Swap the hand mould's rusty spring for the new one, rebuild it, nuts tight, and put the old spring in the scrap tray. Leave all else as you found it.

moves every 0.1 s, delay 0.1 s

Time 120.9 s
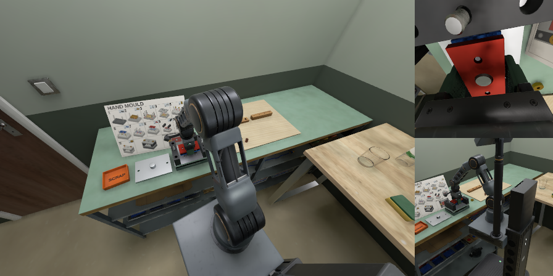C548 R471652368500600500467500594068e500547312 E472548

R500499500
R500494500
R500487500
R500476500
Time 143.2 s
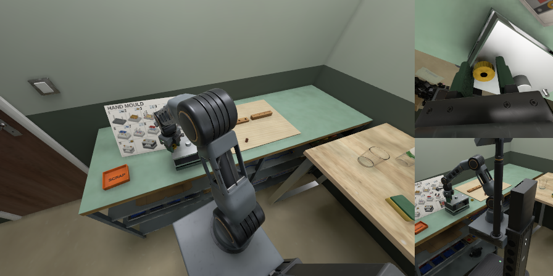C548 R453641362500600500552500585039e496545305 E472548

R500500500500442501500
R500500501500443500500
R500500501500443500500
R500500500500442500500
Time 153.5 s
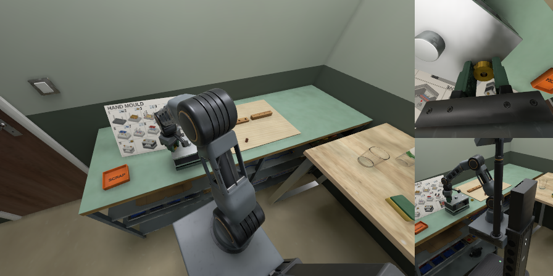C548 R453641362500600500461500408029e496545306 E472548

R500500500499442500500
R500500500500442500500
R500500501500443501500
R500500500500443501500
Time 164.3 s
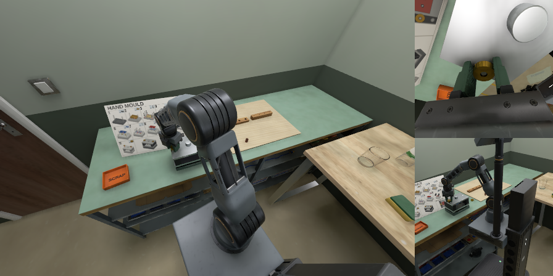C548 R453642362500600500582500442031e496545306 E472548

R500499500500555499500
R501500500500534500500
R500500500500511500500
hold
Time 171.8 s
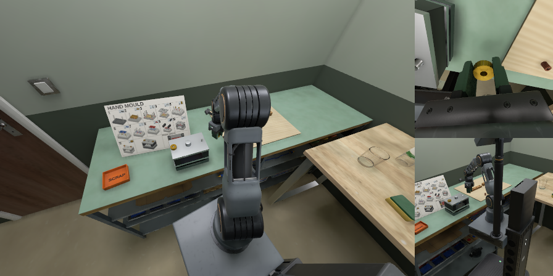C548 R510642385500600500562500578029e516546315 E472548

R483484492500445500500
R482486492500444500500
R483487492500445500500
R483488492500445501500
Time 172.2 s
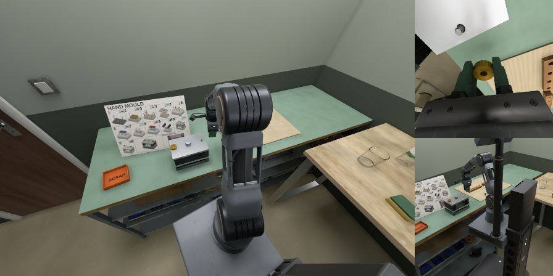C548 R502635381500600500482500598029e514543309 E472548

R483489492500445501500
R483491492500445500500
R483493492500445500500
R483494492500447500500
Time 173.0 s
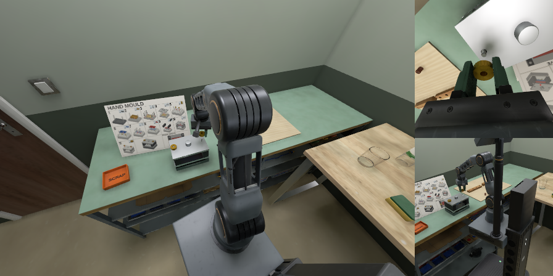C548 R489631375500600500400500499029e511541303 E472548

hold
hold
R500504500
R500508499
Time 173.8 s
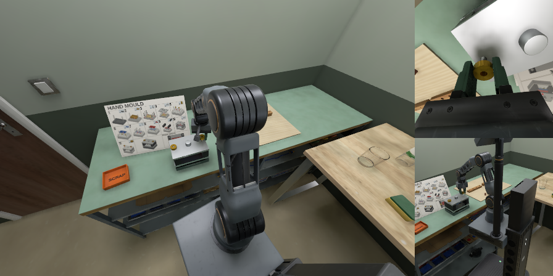C548 R489637375500600500400500498029e510542306 E472548

R500507500
R500506500
hold
hold
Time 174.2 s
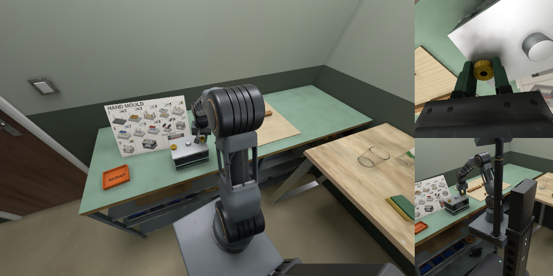C548 R489640375500600500400500498029e509543308 E472548

R500502500500524500500
R500502500500549500500
R500502500499558500500
R500502500499558500500
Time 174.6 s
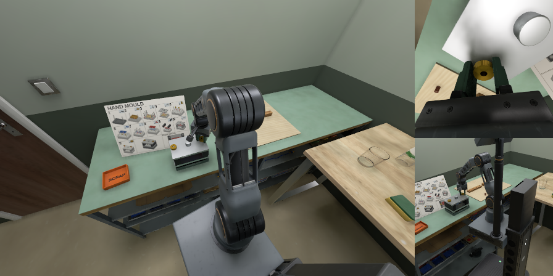C548 R489640375500600500410500544029e509543308 E472548

R500502500500558500500
R500502500499558500500
R500502500499558500500
R499502500499559499500
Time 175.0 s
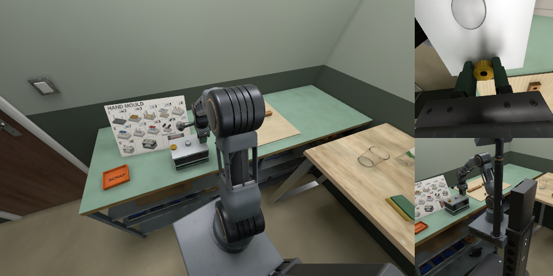C548 R489640375500600500476500597029e509543308 E472548

R499502500499559499500
R499502501499559500500
R500502501499558500500
R500502501499558500500
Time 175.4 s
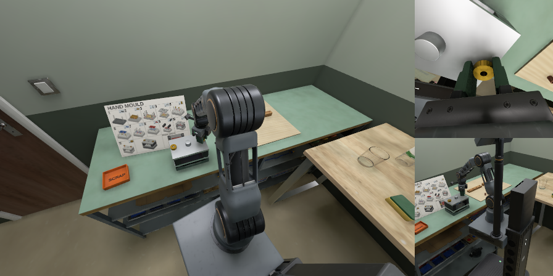C548 R489640375500600501561500580029e509543308 E472548

R500502501499559500500
R500502501499558500500
R500501501499558500500
R500501501499559500500
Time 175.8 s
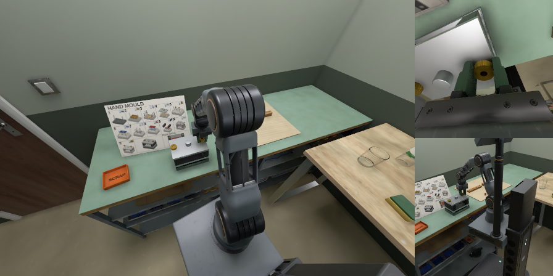C548 R489640375500600501600500503029e509543308 E472548

R500501501499558500500
R500501501499558500500
R500501501499558500500
R500501501499558500500
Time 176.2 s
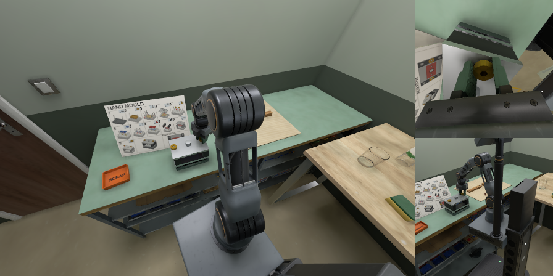C548 R489640375500600500566500425029e509543308 E472548

R500501501500558500500
R500501501499559500500
R500501501499558500500
R501501501499558500500
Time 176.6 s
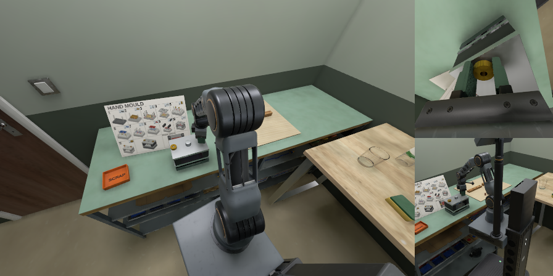C548 R489640375500600500483500401029e509543308 E472548

R501501500499558500500
R500502500499550500510
R500501500499509500500
R500501500499465500500
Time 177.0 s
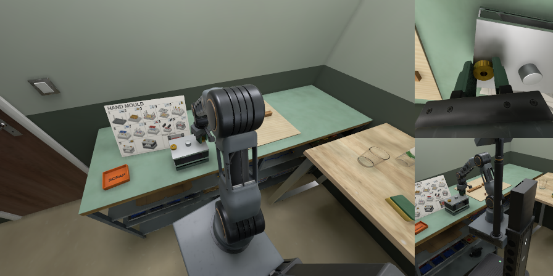C548 R489640375500600501421500438029e509543308 E472548

R500501500499446500500
R500501500500442500500
R500501500500441500500
R500500500500442500500
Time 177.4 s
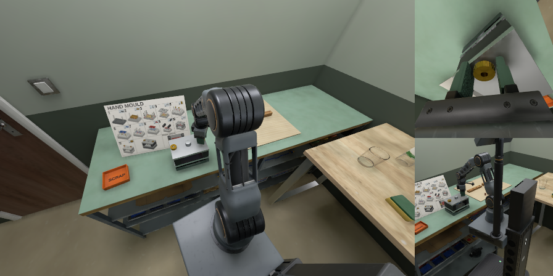C548 R489641375500600500490500401039e509543308 E472548

R500500500500442501500
R500500500500442501500
R501500500500442500500
R500500500500442500500
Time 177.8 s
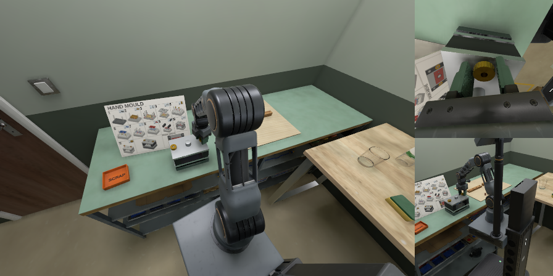C548 R489641375500600500571500430039e509543308 E472548

R500500500500443500500
R500500500500443500500
R500500500500442500500
R500500500500442500500
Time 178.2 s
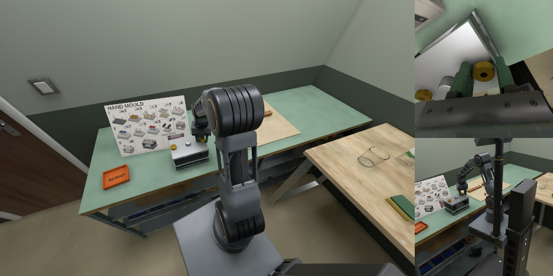C548 R489641375500600500600500510039e509543308 E472548

R500500500500442501500
R500500500500442501500
R500500500500443500500
R500500500500443500500
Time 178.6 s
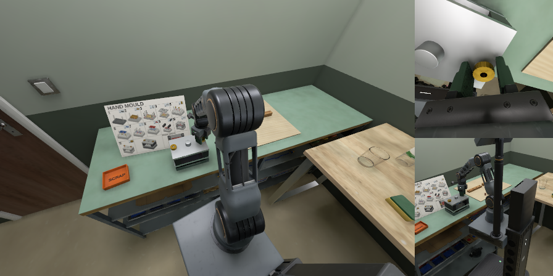C548 R489641375499600500564500577039e509543308 E472548

R500500500500442500500
R500500500500442500500
R500500500500443501500
R500500500500443501500
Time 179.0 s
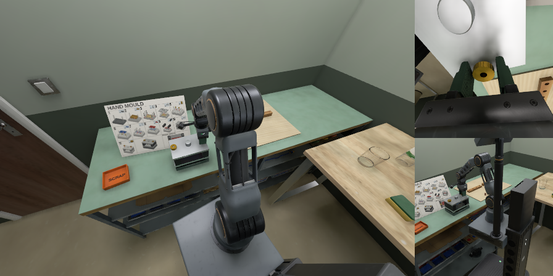C548 R489641375500600500470501595039e509543308 E472548

R500500500501443500500
R500500500501443500481
R500500500500442501500
R500500500500446501500
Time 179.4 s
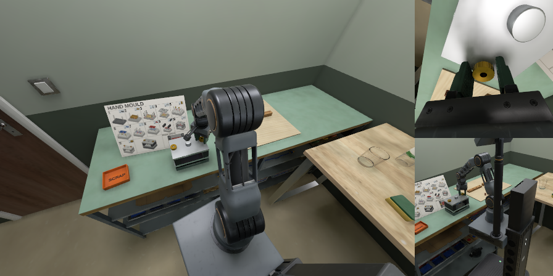C548 R489641375500600500407500537039e509543308 E472548

R500500500500468500500
R500499500500489500500
hold
hold
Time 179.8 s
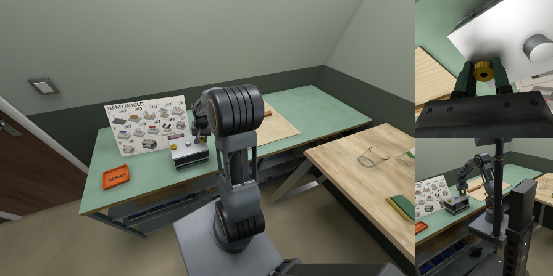C548 R489641375500600500400500497029e509543308 E472548

hold
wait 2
R500500500500525500500
R500500500500550500500
R500500500500557499500
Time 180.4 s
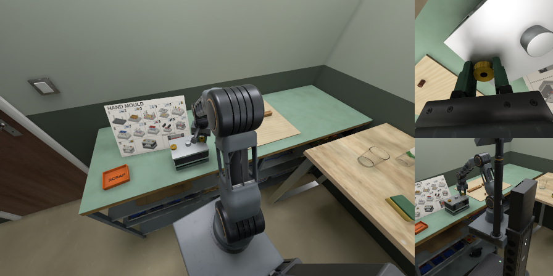C548 R489641375500600500403500524029e509543308 E472548

R500500500500557499500
R500500500500558499500
R500500500499557499500
R500500500499557499500
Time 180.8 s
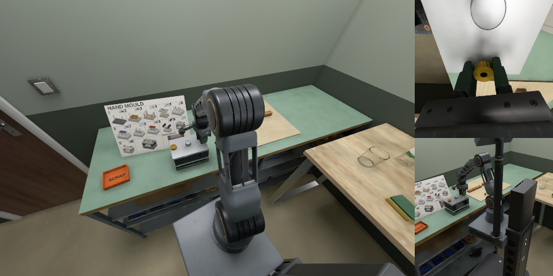C548 R489641375500600500456500590029e509543308 E472548

R500500501499558499500
R500500501499558499500
R500500501499558499500
R500500501499558500500
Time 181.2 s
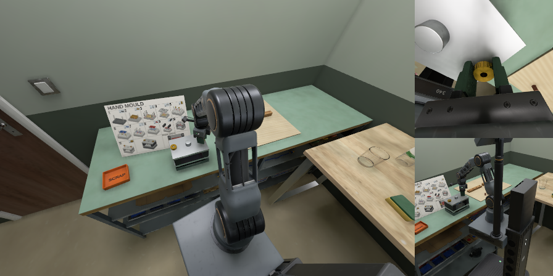C548 R489641375500600501542500591029e509543308 E472548

R500500501499558500500
R500500501499558500500
R500500501499558500500
R500499501499557500500
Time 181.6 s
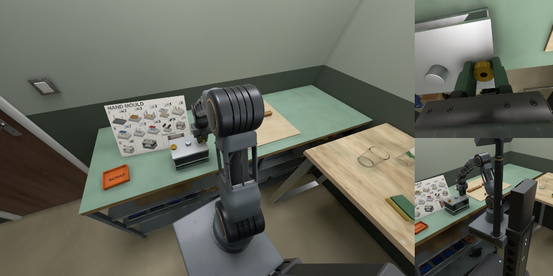C548 R489641375500600501594500535029e509543308 E472548

R500499501499558500500
R500499501499558500500
R500499501499557500500
R500499501500558500500
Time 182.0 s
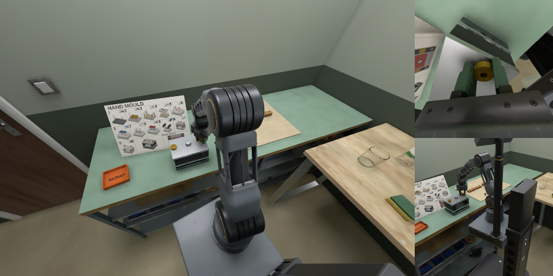C548 R489641375500600500581500441029e509543308 E472548

R500499501500558500500
R500499501499558500500
R500499501499558500500
R500499501499558499500
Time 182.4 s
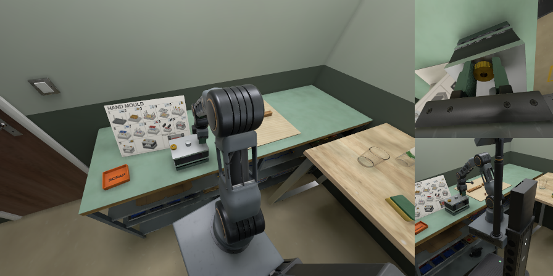C548 R489641375500600500505500400029e509543308 E472548

R500499501499558499500
R500499501499557500500
R500499501500549500510
R500499500500509500500
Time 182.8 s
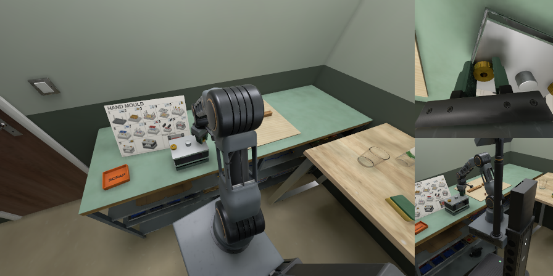C548 R489641375500600500434500425029e509543308 E472548

R500499500499465500500
R500500500500446500500
R500501500500443500500
R500500500500443500500
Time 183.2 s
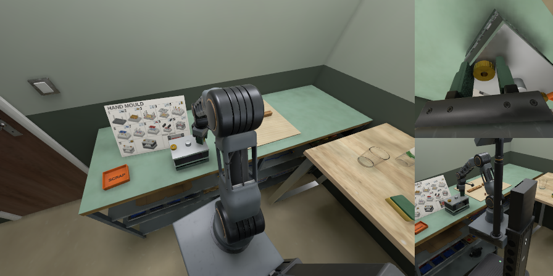C548 R489641375500600500469500405039e509543308 E472548

R500500500500442501500
R500500500500442501500
R500500500500443500500
R500500500500443500500
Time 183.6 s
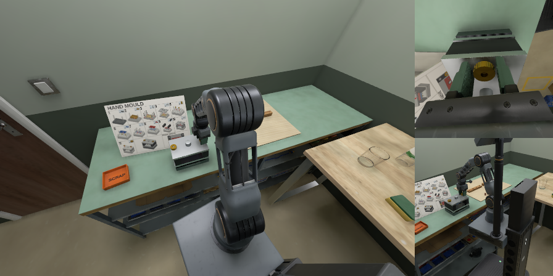C548 R489641375500600500544500410039e509543308 E472548

R500500500500442500500
R501500500500442500500
R500500500500442500500
R500500500500442501500
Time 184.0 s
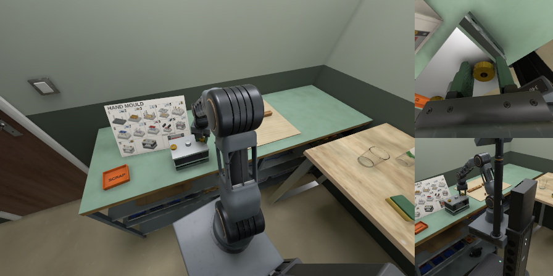C548 R489641375500600500599500488039e509543308 E472548

R500500500500443501500
R500500500500443500500
R500500500500442500500
R500500500500442500500
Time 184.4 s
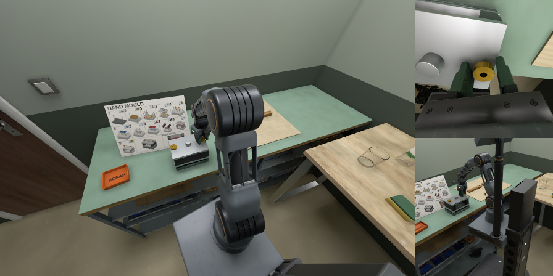C548 R489641375500600500572500569039e509543308 E472548

R500500500500442500500
R500500500500443500500
R500500500500443501500
R500500500500442501500
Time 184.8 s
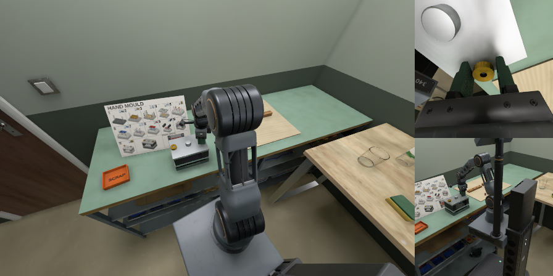C548 R489641375500600500492500600039e509543308 E472548

R500500500500442501500
R500500500501442500500
R500499500501443500481
R500499500500443500500
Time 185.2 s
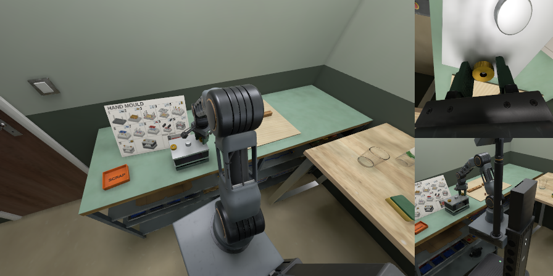C548 R489641375500600500417500556039e509543308 E472548

R500500500500446501500
R500501500500467501500
R500500500500489500500
hold
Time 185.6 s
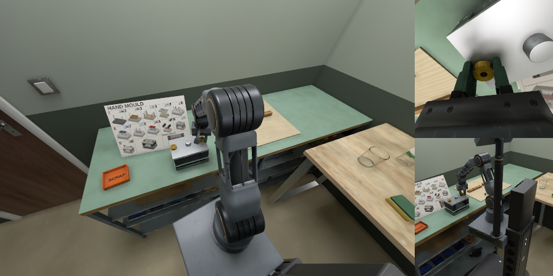C548 R489641375500600500400500498029e509543308 E472548

hold
hold
hold
R500500500500525500500
R500500500500549500500
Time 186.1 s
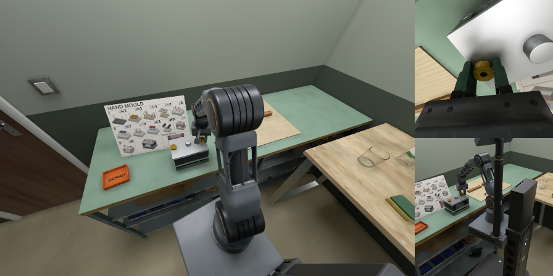C548 R489641375500600500400500502029e509543308 E472548

R500500500500557499500
R500500500500558499500
R500500500499558499500
R500500500499557499500
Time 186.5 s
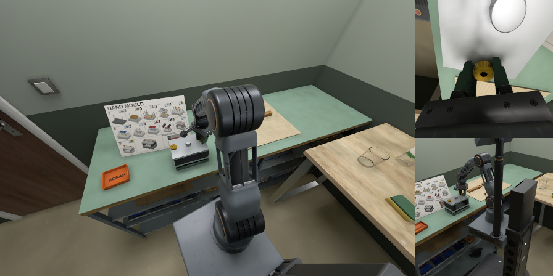C548 R489641375500600500438499578029e509543308 E472548

R500500500499557499500
R500500500499558499500
R500500500499558500500
R500500501499557500500
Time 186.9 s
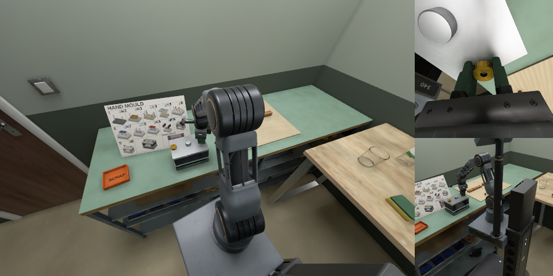C548 R489641375500600501521499598029e509543308 E472548

R499500501499558500500
R499500501499558500500
R500500501499558500500
R500500501499558500500
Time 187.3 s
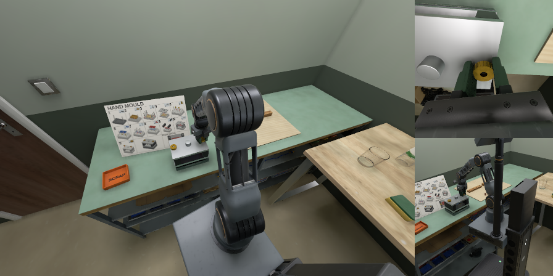C548 R489641375500600501583499556029e509543308 E472548

R500500501499558500500
R500500501499558500500
R500500501499557500500
R500500501500558500500
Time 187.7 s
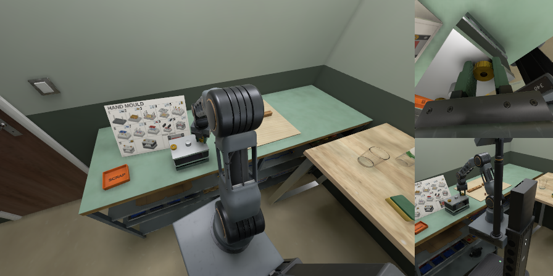C548 R489641375500600500592500460029e509543308 E472548

R500500501500558500500
R500500501500558500500
R500500501499558500500
R500500501499558500500
